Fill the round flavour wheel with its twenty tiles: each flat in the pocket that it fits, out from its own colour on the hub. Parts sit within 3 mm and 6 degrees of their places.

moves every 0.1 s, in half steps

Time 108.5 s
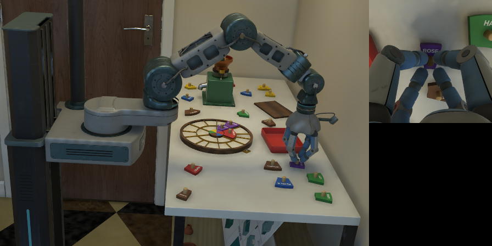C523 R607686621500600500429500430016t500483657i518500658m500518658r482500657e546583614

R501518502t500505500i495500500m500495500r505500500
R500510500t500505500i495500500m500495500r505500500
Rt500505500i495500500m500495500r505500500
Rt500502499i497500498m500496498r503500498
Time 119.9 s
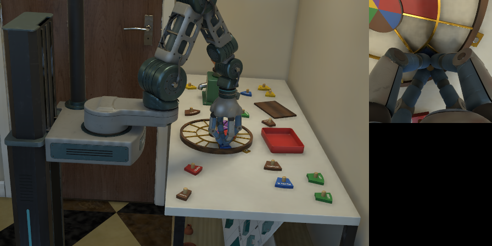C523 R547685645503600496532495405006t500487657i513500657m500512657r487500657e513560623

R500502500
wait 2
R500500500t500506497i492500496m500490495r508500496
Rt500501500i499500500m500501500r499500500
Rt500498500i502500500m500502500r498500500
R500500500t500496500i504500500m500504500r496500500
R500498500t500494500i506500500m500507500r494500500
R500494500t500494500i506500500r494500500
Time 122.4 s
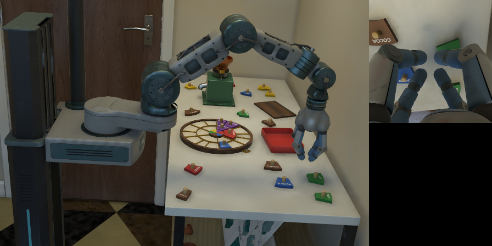C523 R611676604499600500558501419022t500479657i521500657m500521658r479500657e545583599

R547536475501494497500
R527534485
R513526494
R506516498
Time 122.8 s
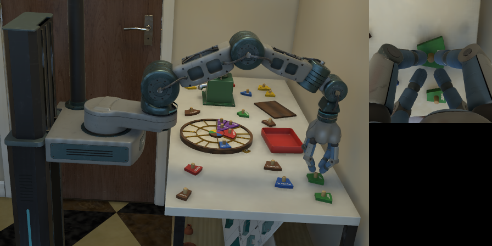C523 R618682600499600500560501420022t500479657i521500657m500521658r479500657e551592598

hold
R501502502
hold
hold
hold
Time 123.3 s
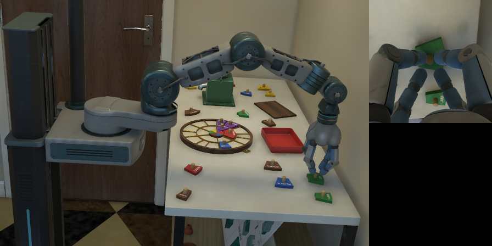C523 R618684600500600500560500420022t500479657i521500657m500521658r479500657e551593598

R498512501t500504501i496500501m500495500r504500501
R498524501
R498526501t500505500i495500500m500495500r505500500
R498518501t500506500i494500500m500494500r506500500
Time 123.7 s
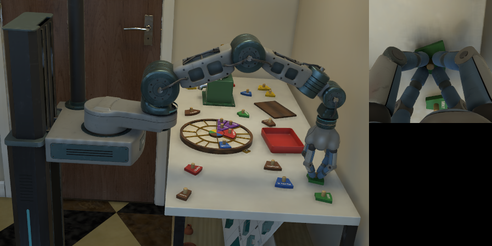C523 R618688600500600500560500420013t500484658i517500658m500516658r483500658e552594598

Rt500506500i494500500m500494500r506500500
Rt500505500i495500500m500494500r506500500
R500502500t500503498i496500498m500496498r504500498
R500502500t500507495i490500493m500489493r511500493
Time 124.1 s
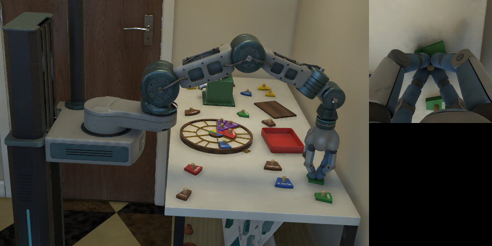C523 R618688600500600500560500420008t500486658i514500658m500514659r486500659e552594598

R496490501500498500500t500512493i483500490m500482489r517500489
R492474507500492500500t500513493i482500489m500480488r519500489
R474456519500478500500m500481489
R454450535500464500500
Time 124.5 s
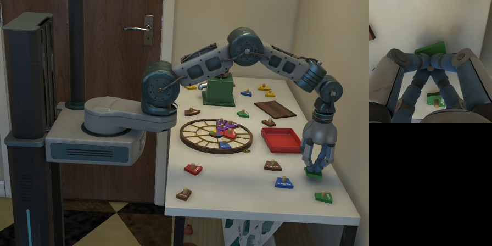C523 R614682602500600500568500427006t500488657i513500657m500513658r487500657e549590598

R434454550500448500500
R420464561500436500500
R414476567499430503500e444446515
R413484569499428503500
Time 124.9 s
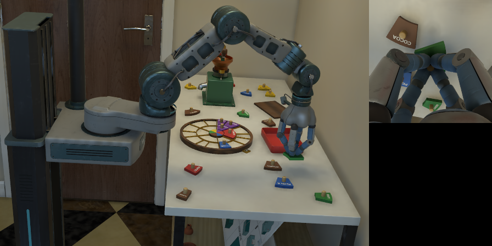C523 R598675615500600500594499465006t500488657i513500657m500513658r487500657e538576602

R410490568501428502500
R411492570501428502500
R411492570501426502500
R411494570501426502500
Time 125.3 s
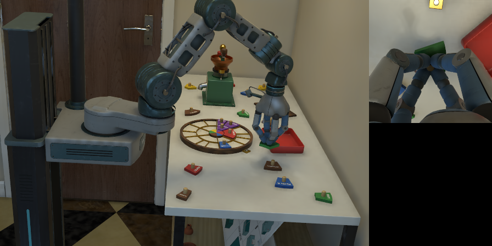C523 R580674630501600500598500517006t500488657i513500657m500513658r487500657e527567606

R409496570501426502500
R409498570501426502500
R409500570500426500500
R409500570498428501500
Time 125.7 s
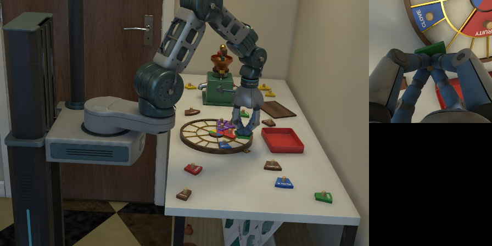C523 R561674645501600500576499565006t500488657i513500657m500513658r487500657e517563611

R409500570499428503500
R409502570501426502500
R411504570501426502500
R411504570500426500500
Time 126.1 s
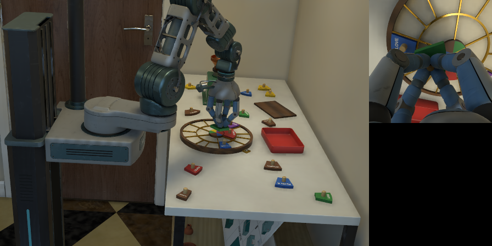C523 R542674659500600500532500595006t500488657i513500657m500513658r487500657e509561617

R409506570500426500500
R411510570501428502500
R419516561499436503500
R433522553500446500500
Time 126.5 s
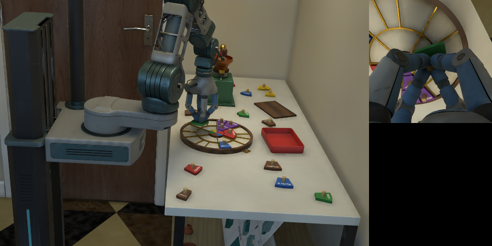C523 R524677673500600499483501599006t500488657i513500657m500513658r487500657e504561625

R453524538500460500500
R469524522501476502500
R485520511501488502500
R495516504
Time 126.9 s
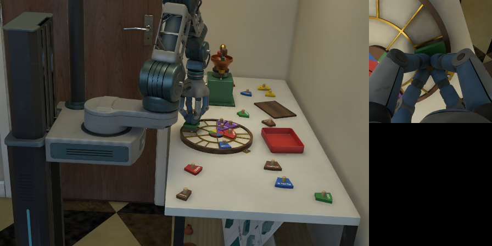C523 R519681678500600499467501594006t500488657i513500657m500513658r487500657e502562632

hold
hold
hold
hold
R500504500502496499500
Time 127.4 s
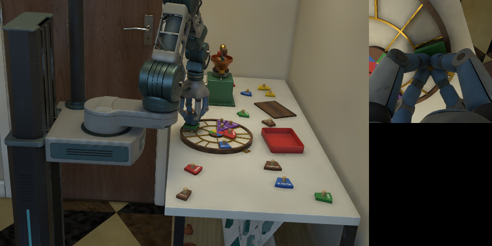C523 R519682678500600500467500594006t500488657i513500657m500513658r487500657e503563633

R500510500504494501500
R499514498504496501500
R501514497
R500512500
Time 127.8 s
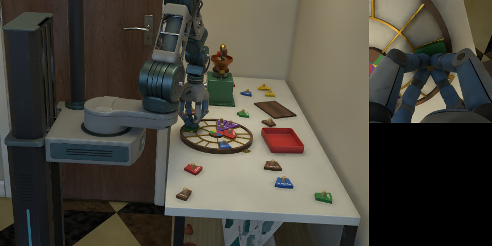C523 R519685677500600502465498594006t500488657i513500657m500513658r487500657e503564633

R500508500
R500504500
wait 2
Rt500506497i491500496m500490495r509500495
R500500500t500501500i499500500m500501500r499500500
Rt500498500i502500500m500502500r498500500
Rt500496500i504500500m500504500r496500500
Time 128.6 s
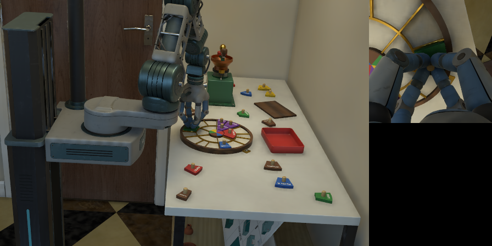C523 R519685678500600502465498594010t500486658i515500658m500515658r485500658e503564634

R500498500t500492499i507500499m500507499r493500499
R499494498t500492500i508500500r493500500
R503480495t500495500i505500500m500504500r496500500
R510464486t500499500i502500500m500501500
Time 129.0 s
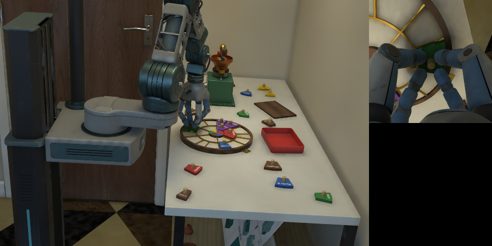C523 R519684677500600502465498594024t500478657i521500657m500521657r479500657e503563632

R530452463t500501500
R553448435500502500500i499500500
R573458412
R584472400500504500500
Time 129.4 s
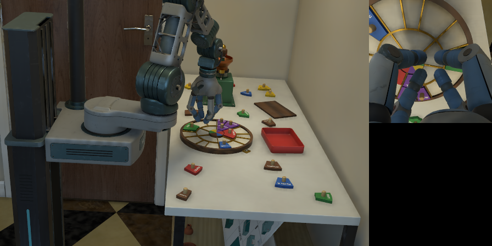C523 R531673663500600502466498594023t500479657i521500657m500521657r479500657e503559618

R589484395498504501500
R590490392497504499500
R590496392497504499500
R590500392
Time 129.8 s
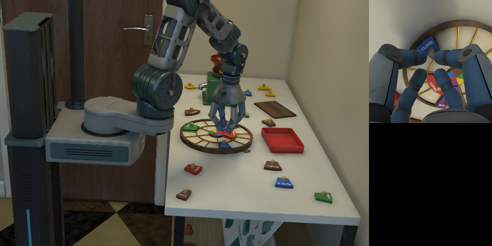C523 R549672640500600501469499595023t500479657i521500657m500521657r479500657e507559606

R590502392498504501500
R590502392e536518453
R590504392499504498500
R589508390499506498500
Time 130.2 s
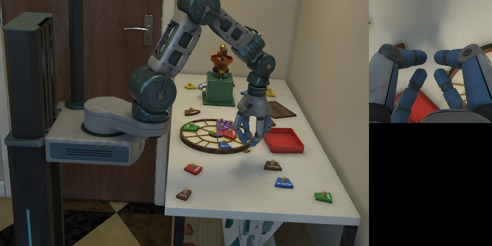C523 R568672617500600501471499596023t500479657i521500657m500521657r479500657e515562596

R590512392
R589516397497504499500
R581524403
R569532418499504498500
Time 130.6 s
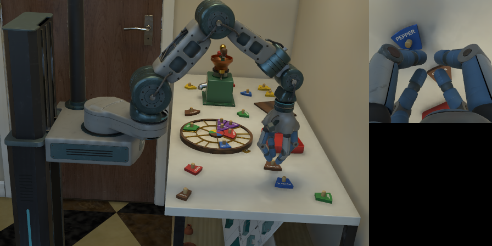C523 R585676596499600501473499596023t500479657i521500657m500521657r479500657e526569588

R549536443
R530536468
R513528488
R503518497
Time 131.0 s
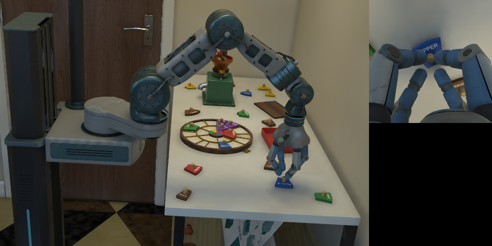C523 R591683590500600501474499597023t500479657i521500657m500521657r479500657e533575584

R500508500
hold
hold
hold
R501514502t500504500i496500500m500495500r505500500
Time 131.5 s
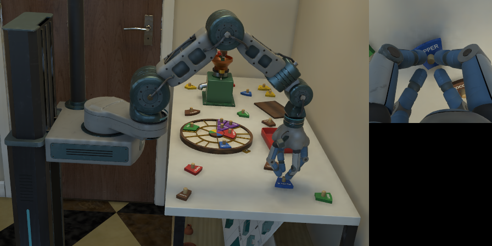C523 R591684590500600500474500597023t500479657i521500657m500521657r479500657e533575585

R499526503
R501526502t500504500i495500500m500495500r505500500
R500518500t500505500i495500500m500495500r505500500
Ri495500500m500495500r505500500
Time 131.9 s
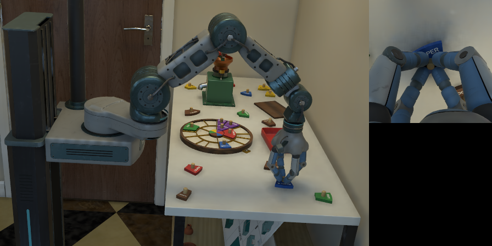C523 R591688590500600500474500597012t500484657i516500657m500516657r484500658e535578585

Rt500505500i495500500m500495500r505500500
Rt500501499i499500499m500498499r502500499
R500500500t500505497i492500495m500492495r508500495
R498490501t500509494i485500491m500485491r515500491
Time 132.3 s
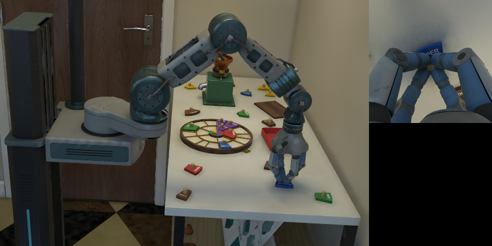C523 R591688590500600500474500597008t500486657i514500657m500513657r487500657e535578585

R495474506500498500500t500512493i482500489m500482489r518500489
R488454521500492500500t500511494i483500490m500483490r517500490
R477442541500486500500
R461446569500476500500
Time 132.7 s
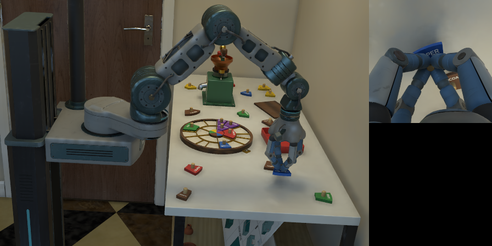C523 R587679596501600500468500595007t500487656i513500657m500513657r487500657e530573587

R447458592498466501500
R441474605498462501500
R437486608501462502500
R435494608501462502500
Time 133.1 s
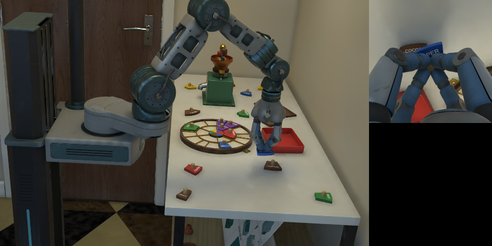C523 R575674617500600500444500583007t500487656i513500657m500513657r487500657e521566595

R437498608501460502500
R438504610501460502500
R439508607501462502500e483502545
R445516593500466500500
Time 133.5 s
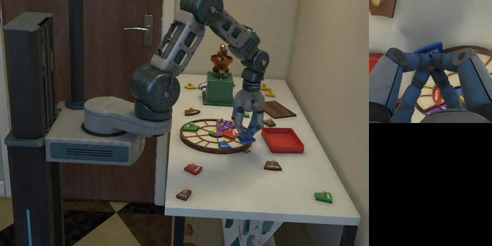C523 R562675640500600500423500564007t500487656i513500657m500513657r487500657e517564606

R456524574502472499500
R471530549503482501500
R484528528501490502500
R493522511
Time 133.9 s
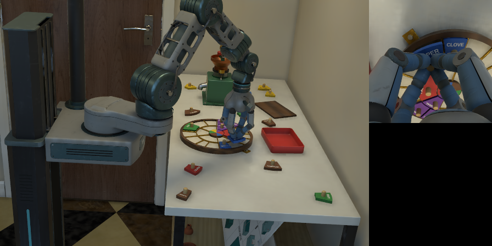C523 R557681649499600500416500554007t500487656i513500657m500513657r487500657e517566613

R497516503
R500508500502500499500
hold
hold
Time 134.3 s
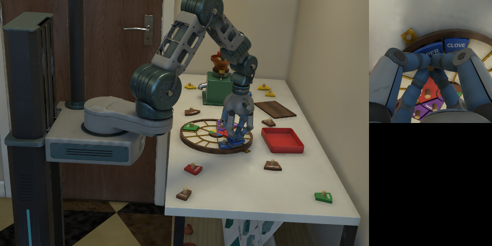C523 R557682649500600501416499554007t500487656i513500657m500513657r487500657e518567614

hold
R500504500500498500500
R500510500500496500500
R500514500
R500514500502498499500
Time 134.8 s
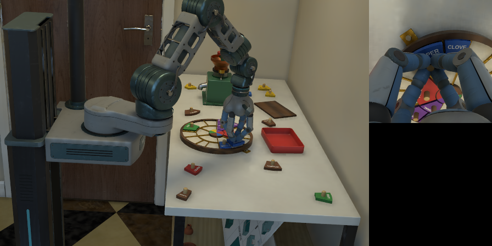C523 R557684649500600501415499552007t500487656i513500657m500513657r487500657e519568615

R500512500
R499510498
hold
R500502500
